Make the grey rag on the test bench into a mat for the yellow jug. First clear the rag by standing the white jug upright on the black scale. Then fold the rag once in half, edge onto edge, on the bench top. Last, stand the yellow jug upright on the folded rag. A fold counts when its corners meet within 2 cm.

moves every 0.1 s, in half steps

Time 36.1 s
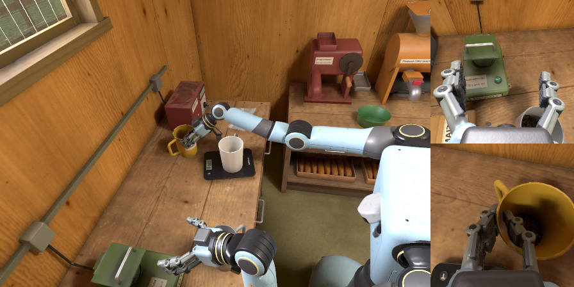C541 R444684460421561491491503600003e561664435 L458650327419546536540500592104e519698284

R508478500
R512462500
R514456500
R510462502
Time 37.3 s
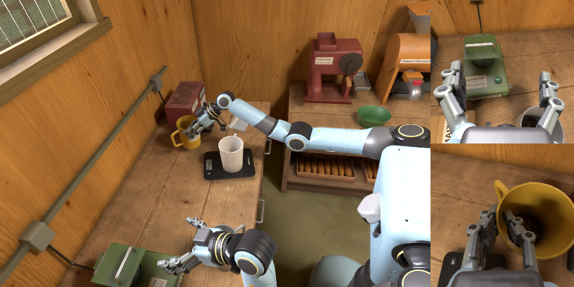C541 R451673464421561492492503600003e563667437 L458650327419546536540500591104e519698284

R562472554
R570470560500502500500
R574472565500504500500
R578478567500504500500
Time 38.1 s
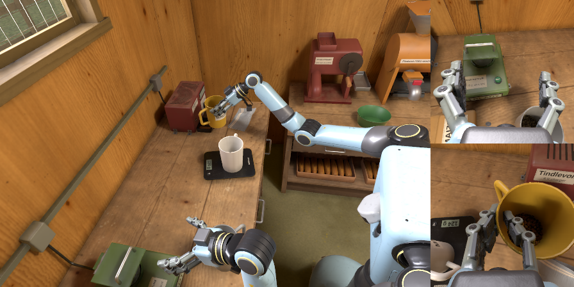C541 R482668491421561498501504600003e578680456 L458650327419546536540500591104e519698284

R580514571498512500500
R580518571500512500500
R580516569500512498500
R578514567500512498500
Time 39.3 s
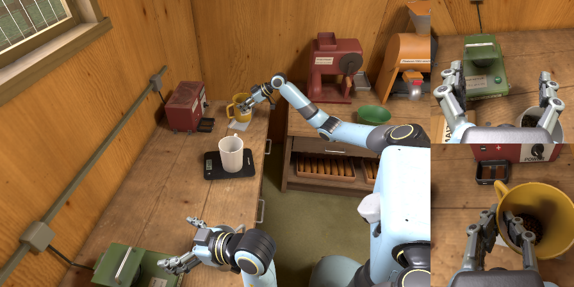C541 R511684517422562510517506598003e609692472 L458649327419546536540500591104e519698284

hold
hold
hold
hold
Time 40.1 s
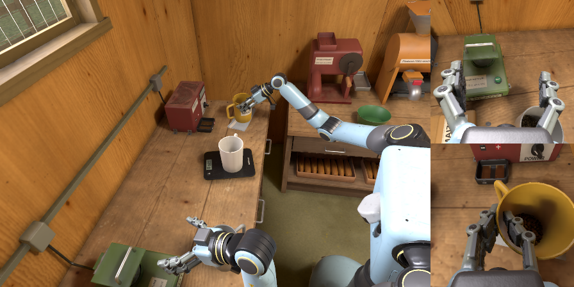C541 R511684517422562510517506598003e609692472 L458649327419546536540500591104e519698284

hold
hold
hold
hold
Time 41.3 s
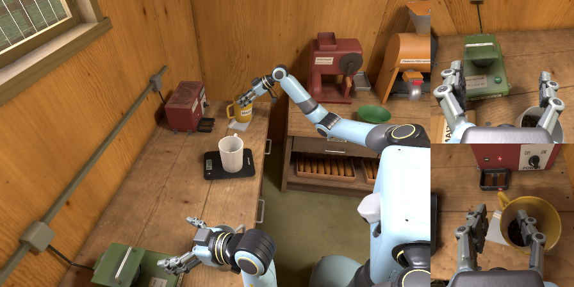C541 R512672517422562510517506598054e607687473 L458649327419546536540500592104e519698284

R528410494500500500540
R530422496500500500540
R524444498500500500529
R516466498
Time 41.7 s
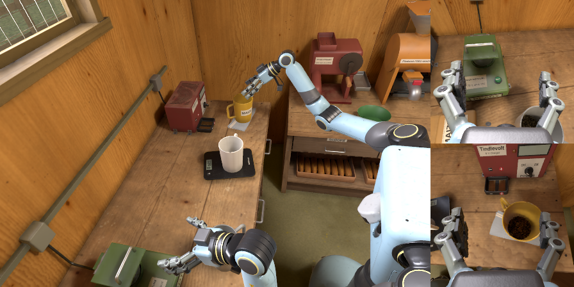C541 R518657516422562510517506598104e606679476 L458649327419546536540500591104e519698284

R506484498
hold
hold
hold
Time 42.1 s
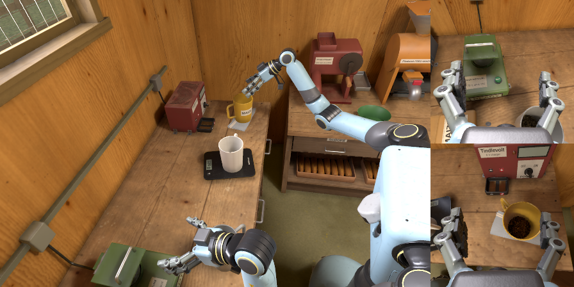C541 R518656516422562510517506598104e606678477 L458650327419546536540500591104e519698284

hold
hold
hold
hold
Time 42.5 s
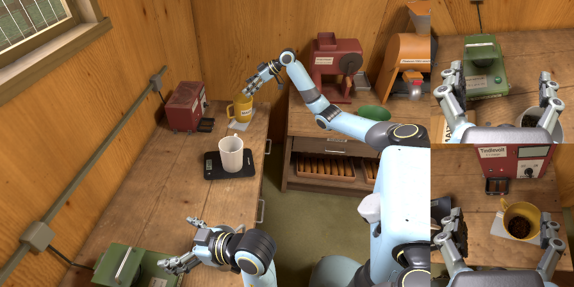C541 R518656516422562510517506598104e606678477 L458649327419546536540500591104e519698284

hold
hold
hold
hold
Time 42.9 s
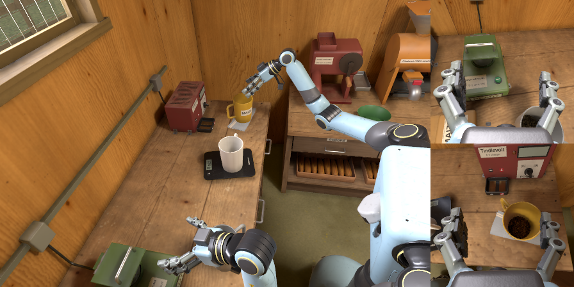C541 R518656516422562510517506598104e606678477 L458649327419546536540500591104e519698284

done
